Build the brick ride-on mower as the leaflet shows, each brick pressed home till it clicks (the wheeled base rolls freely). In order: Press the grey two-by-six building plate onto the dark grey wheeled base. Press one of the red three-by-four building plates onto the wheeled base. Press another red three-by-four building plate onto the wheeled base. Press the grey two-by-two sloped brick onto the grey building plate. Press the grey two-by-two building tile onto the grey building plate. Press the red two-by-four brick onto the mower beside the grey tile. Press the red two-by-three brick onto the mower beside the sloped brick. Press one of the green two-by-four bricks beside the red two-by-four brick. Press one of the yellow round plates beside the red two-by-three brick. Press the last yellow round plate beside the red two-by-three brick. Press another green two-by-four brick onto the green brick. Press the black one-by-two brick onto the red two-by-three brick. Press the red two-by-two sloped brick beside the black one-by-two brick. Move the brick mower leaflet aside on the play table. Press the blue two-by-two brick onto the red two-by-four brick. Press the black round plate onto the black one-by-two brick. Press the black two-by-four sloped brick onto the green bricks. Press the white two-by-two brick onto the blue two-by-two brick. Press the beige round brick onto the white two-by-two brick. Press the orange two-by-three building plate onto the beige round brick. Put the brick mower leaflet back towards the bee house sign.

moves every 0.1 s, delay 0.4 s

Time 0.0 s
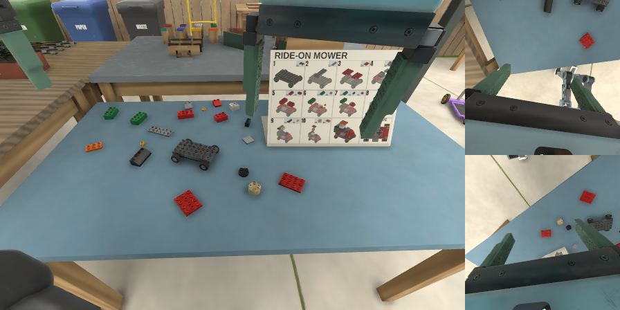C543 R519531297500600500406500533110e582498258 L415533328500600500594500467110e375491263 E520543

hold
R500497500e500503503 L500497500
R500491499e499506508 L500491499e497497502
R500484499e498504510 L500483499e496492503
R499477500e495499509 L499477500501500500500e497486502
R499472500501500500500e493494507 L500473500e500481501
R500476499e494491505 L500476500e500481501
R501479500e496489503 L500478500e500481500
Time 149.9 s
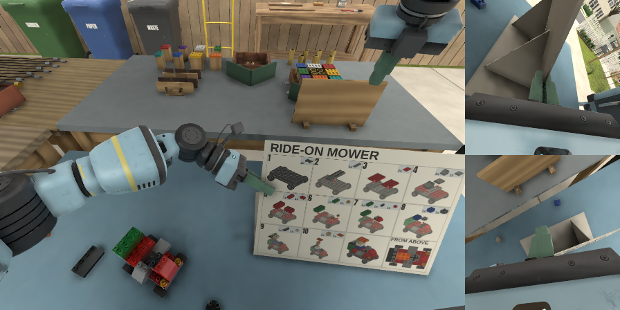C546 R572548352509596528595500468000e619520283 L523599317586539468491450414003e417568286 E493546

L501481499
L503470489500501499500
L505468475500503497500e490485501
L508478460500506497500e490490499
L510492449499507497500e492498498
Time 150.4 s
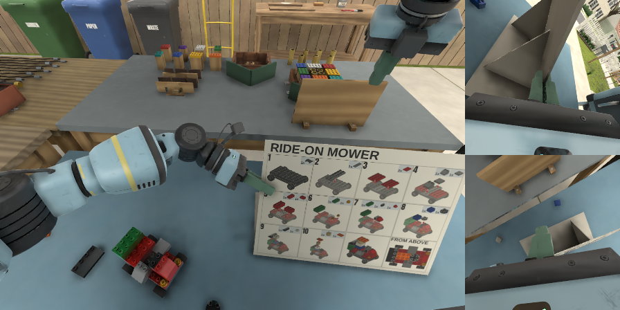C546 R572548352509596528595500468000e619520283 L523597317586541469492450414003e416565286 E493546

L512499443499508498500e495502498
L512500443499507498500
L512499443499507498500
L511500443499508498500e505500502
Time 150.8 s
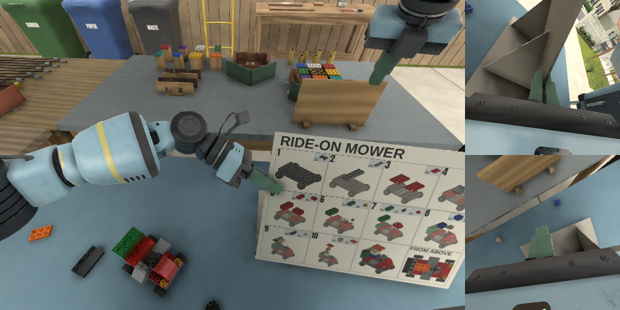C546 R572549352509596528595500468000e619520283 L526587305584541464487451414003e412560287 E493546

L511501444499508498500e510496504
L510504447499507498500e511500503
L508513462499505498500e510510501
L504522479499503498500e507520498
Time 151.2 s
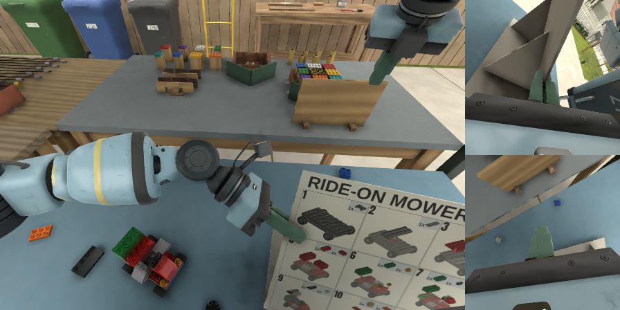C546 R572548352509596528595500468000e619520283 L532587277580540455477450416003e412559287 E493546

L502524491e503522496
L500519498e501518495
L499515500e501509497
L500509501e502500501
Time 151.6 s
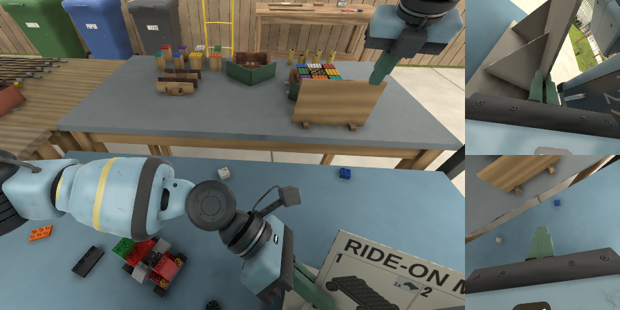C546 R572548352509596528595500468000e619520284 L535593260576540449471450418003e417560288 E493546

L501505501e503496502
Le502495502
Le502495502
Le502496502
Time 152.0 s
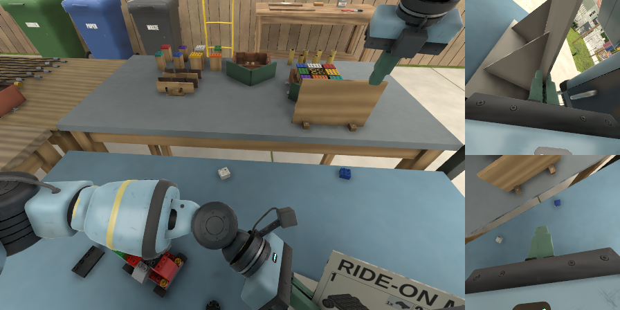C546 R572549352510596528595500468000e619520284 L535599259577536447469450419003e417567286 E493546

hold
L500504501502500503540
L500504501502500503540
L501503501502499503540
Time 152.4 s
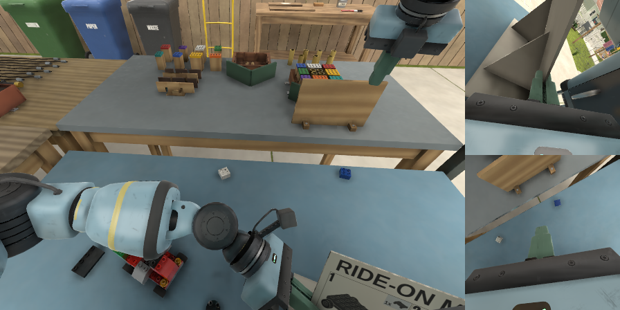C546 R572549352510596528595500468000e619520284 L535599259577536448469450419003e417567286 E493546

L501500501501499502533
hold
L499500500
L498499501
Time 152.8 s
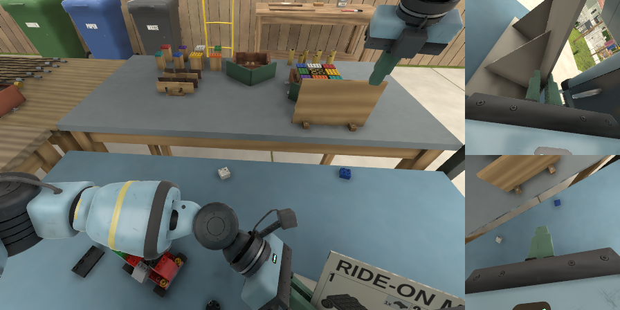C546 R572549352509596528595500468000e619520283 L536600259576539448470450419031e417566287 E493546

L494497504
L487493509
L478489515
L473486518
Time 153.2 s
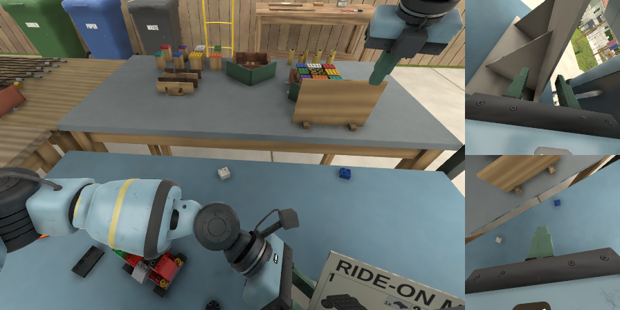C546 R572548352509596528595500468000e619520283 L535600259576540449471450418050e417565287 E493546

L476487516
L483491511
L492495506
hold
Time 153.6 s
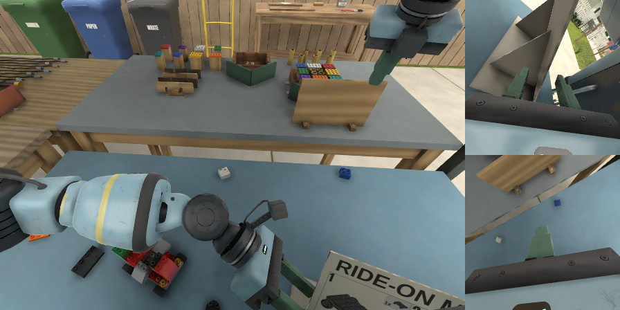C546 R572548352509596528595500468000e619520283 L527595265576540449471450418050e409564284 E493546

hold
hold
R503509501500500500540 L490501501501499502500
R506521503500500500540 L477502502501496506500
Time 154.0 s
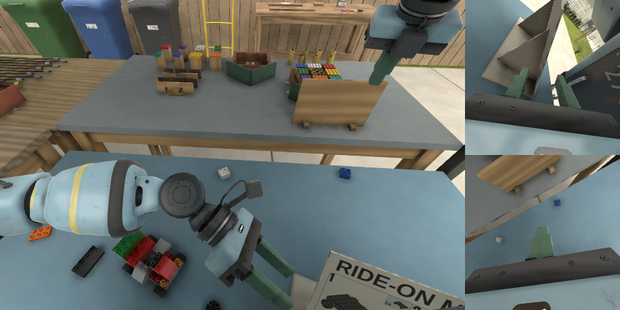C546 R572548352509596528595500468000e619520283 L522593268576540449471450418050e405563283 E493546

R511539505500500500540 L459503504502493511500e465471487
R515554506500500500535 L444503505503491515500e456460479
R519562507 L434503506504490517500e451458469
R519564507 L430504506505491519500e454461463
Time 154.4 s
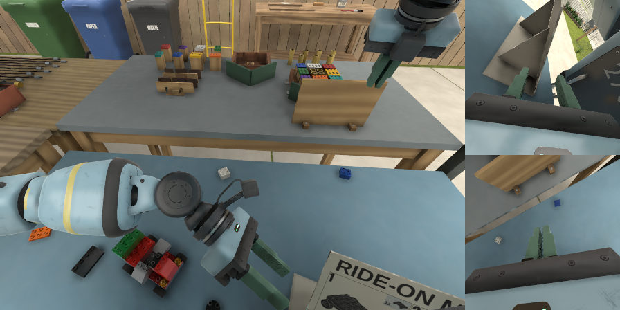C546 R574555353509596528595500468026e620522283 L515593269575545452477449417050e400560281 E493546

R520566507 L428504506505491520500e458466458
R520566507500499500500 L428504506505491520500e462472454
R520565508 L428504506506493521500e468478454
R519564508 L427503507507494521500e472484453
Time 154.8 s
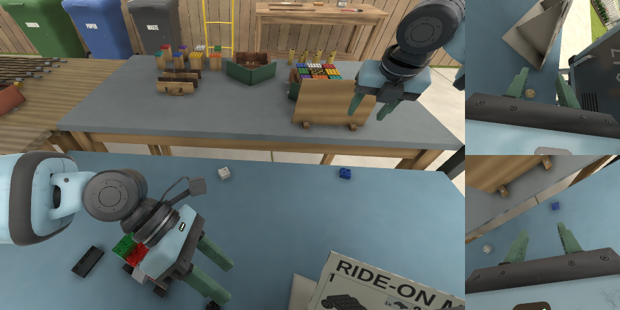C546 R581578356509596528595500468054e625532281 L490594271569564465500452412050e380543269 E493546

R519563507 L426503507507494521500e476492453
R517559507 L425503506507495521500e481496454
R511544505 L425503506507496522500
R506528501 L426502506507497522500
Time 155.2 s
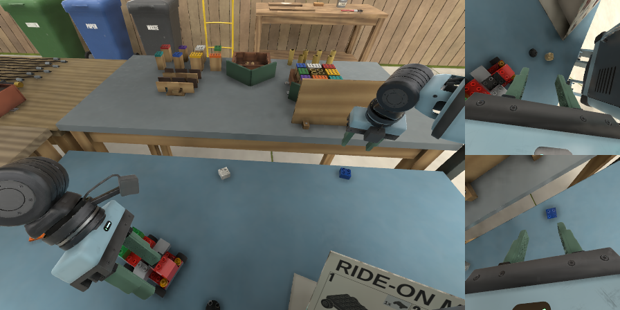C546 R589607359509596528595500469054e627543280 L459596274550584479523464410050e365534248 E493546

R501511501 L427501507508498521500
R500504500 L432501506507498520500
L448501505505499515500
L466500504503500510500e498503486
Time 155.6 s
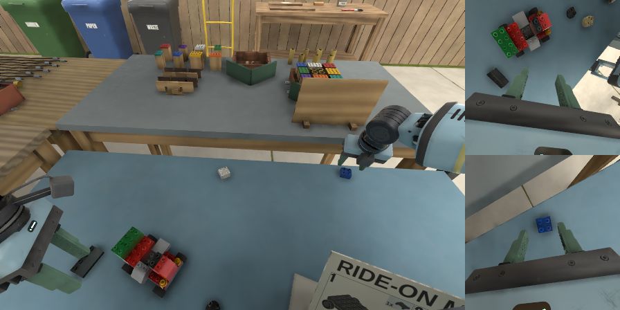C546 R595626361509596528595500469054e625549281 L427596276523597491538483409050e358534228 E493546

L483500502502500506500e500499493
hold
hold
hold
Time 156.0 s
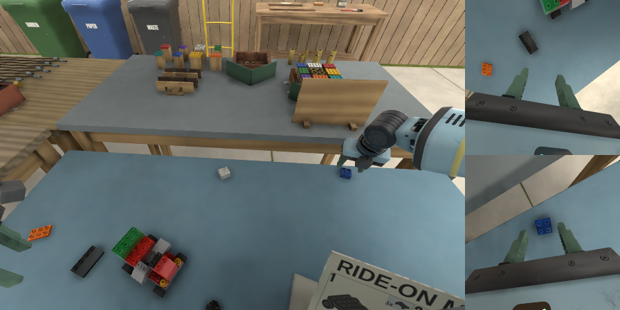C546 R595627361509596528595500469054e625550281 L405596278502600499542499409050e356538217 E493546

R501508501
R502516502
R501520501
R501517501
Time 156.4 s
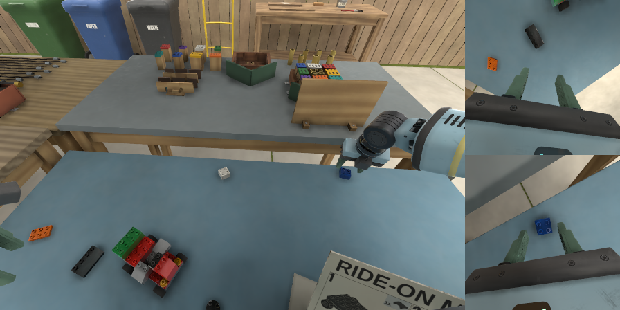C546 R595628361509596528595500469054e625550281 L403597278500600501542501409050e356538217 E493546

R500510500
hold
hold
R500500500501500500460
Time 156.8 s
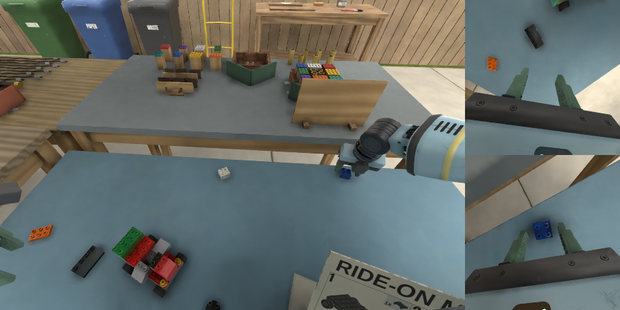C546 R595636362509596528595500469054e623553282 L403597278500600500542500409050e356538217 E493546

R500500500501500500460
R500500500500500500460
R500500500500500500469
R499498500
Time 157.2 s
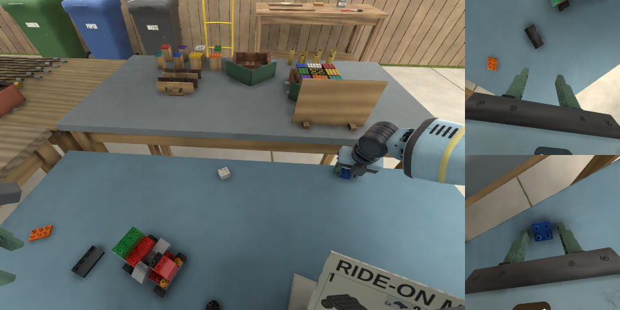C546 R595636362509596528595500469046e623554282 L403597278500600500542500409050e356538217 E493546

R496493499e500494501
R489488498500498500500
R469489493499492500500
R449491488499487500500
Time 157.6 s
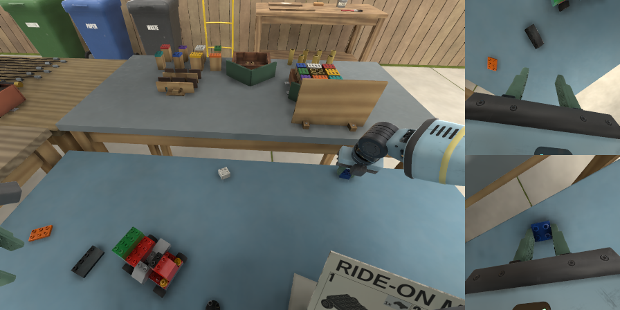C546 R595636361509595528595501469030e624554282 L403597278500600500542500409050e356538217 E493546

R438492486500484499500
R435492485500484500500e483497516
R433491484500484500500e480495518
R433491484500484500500e476497520
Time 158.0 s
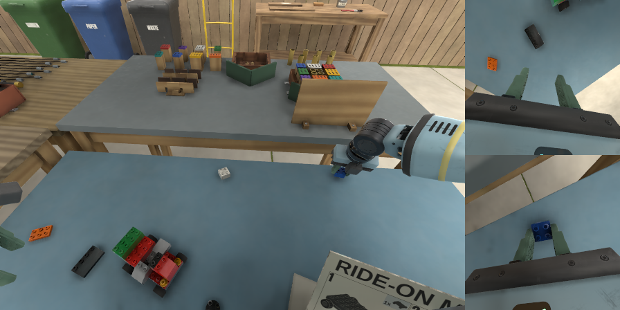C546 R582631359506596529598500479030e622552284 L403597278500600500542500409050e356538217 E493546

R434492483500483500500e473499520
R435491483500483501500e470499520
R435491481499484501500e468499519
R436492478499484500500e465499519
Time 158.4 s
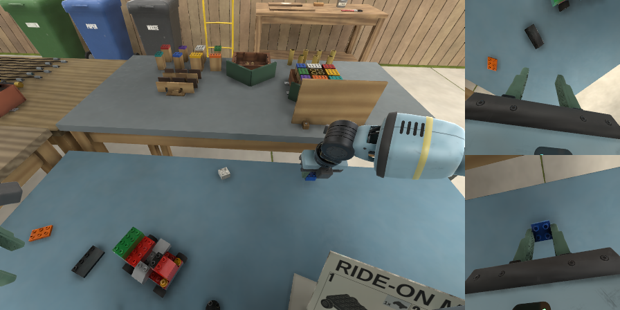C546 R554628351499595530600499504030e614550292 L403597278500600500542500409050e356538217 E493546

R437492476500483500500e464499517
R438492473500483500500e463499515
R438490471500483501500e459497514
R439491469500483500500
